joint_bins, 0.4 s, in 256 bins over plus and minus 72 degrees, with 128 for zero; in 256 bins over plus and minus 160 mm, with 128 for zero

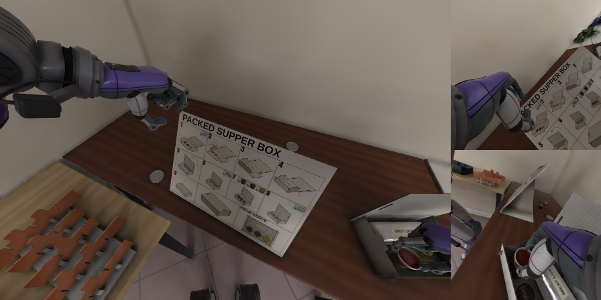R joints 112 126 -120 101 132 -64 -86, 151 -461 877, -13 21 -97, 72 69 5, 25, tips 14 19 124, 15 74 125, 6 45 63, -11 43 56. L joints 96 62 -54 131 84 -59 15, 430 84 1123, 16 -22 -96, -56 78 -27, 15, tips 17 -26 106, 17 -68 108, 6 -44 74, -10 -40 66. Torso joints 449. Base. Head -5 50. Camera 155 -7 1330, 64 -6 -77, -9 -100 0

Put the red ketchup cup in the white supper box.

135 123 113 121 130 134 120 29 128 128 128 128 128 128 128 128 128 128 128 128 128 128 128 128 128 128 128 40 128 128 128 128 128 128 128 128 128 128 128 128 128 128 128 128 128 128
